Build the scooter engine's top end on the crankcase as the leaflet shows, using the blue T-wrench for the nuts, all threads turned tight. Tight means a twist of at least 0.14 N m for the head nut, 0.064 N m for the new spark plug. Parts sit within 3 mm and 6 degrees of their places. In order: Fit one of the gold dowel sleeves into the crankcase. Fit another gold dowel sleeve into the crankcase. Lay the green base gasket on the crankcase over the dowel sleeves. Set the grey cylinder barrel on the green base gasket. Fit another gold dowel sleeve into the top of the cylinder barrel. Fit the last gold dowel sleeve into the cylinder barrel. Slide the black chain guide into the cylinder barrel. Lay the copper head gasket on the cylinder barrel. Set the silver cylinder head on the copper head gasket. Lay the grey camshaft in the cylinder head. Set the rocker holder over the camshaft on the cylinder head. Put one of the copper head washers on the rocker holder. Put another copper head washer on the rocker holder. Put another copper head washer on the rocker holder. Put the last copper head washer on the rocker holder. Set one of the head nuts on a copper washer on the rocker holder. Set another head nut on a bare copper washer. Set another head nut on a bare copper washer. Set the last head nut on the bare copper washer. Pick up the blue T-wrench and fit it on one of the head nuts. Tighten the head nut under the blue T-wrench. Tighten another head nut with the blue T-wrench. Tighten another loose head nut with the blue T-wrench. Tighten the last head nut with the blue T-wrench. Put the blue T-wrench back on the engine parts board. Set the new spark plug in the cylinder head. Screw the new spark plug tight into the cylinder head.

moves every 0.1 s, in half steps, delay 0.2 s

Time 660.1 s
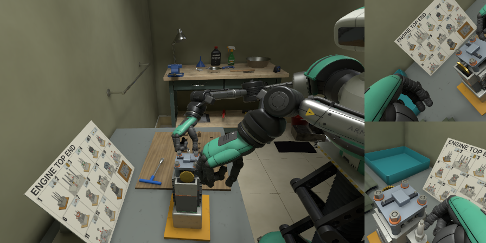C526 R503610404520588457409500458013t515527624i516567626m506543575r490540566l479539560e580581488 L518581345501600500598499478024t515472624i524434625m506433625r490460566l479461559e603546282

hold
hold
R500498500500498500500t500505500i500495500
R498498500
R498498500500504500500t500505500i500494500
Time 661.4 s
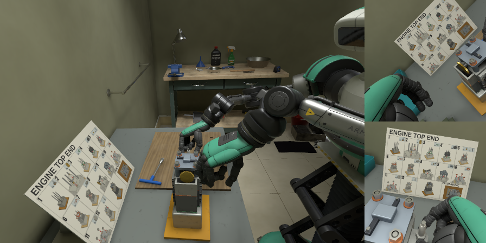C526 R503610403483588456408501538001t514535623i519560625m506544570r490540562l479540556e581588485 L518581345501600500598499478024t515472624i524434625m506433625r490460566l479461559e603546282

R504502497502530500500t501500500i503500500m500500502r500500502l500499501
R502502502502506500500t501500499i503501500
R500502502502492500500t501499500i502501500
R496500503500464500500t500498500i501502500e511492535
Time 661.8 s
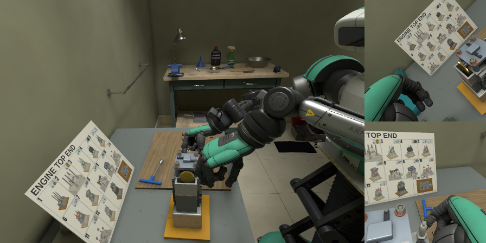C526 R503610403470588463422500563004t515533623i519562626m506543570r490540563l479539556e578589478 L518581345501600500598499478024t515472624i524434625m506433625r490460566l479461559e603546282

R494500503500430498500t500496500i501503500
R493498503500410498500t500494501i499505500m500500502r500500501l500500501
R493498505498404500500t500498501i497502500m500500503r500500502l500500502
R491496504498406502500i497500500
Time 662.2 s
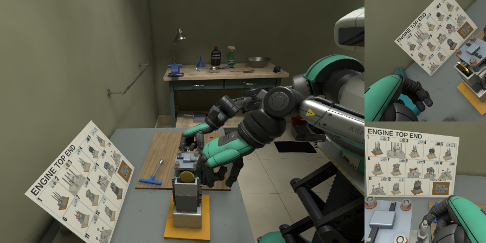C526 R503611403490589455403501524010t515529624i520565626m506544571r490540563l479539557e581587487 L518581345501600500598499478024t515472624i524434625m506433625r490460566l479461559e603546281

R490494500496412503500i497501500m500500502r500500502l500500502
R491492498496434503500t500505500i498496500
R496494499496466503500i499495500
R500498500498492500500i500494500
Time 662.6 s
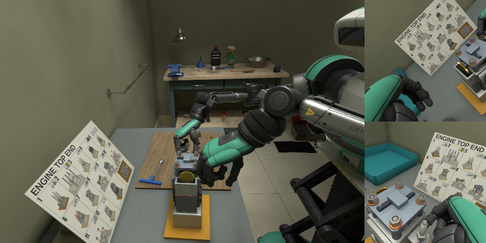C526 R502611403518588457407501463009t515530624i516566626m506543574r490540566l479539559e580585487 L518581345501600500598499478024t515472624i524434625m506433625r490460566l479461559e603546282

R502500502500506500500t500504499i500496499
R504502501500530500500t501509497i501492497m500500497r500500497l501501498e510512512
R507502503500564498500t501509497i501491497
R511502502502588498500m500500497r500500497l501500497e511520506
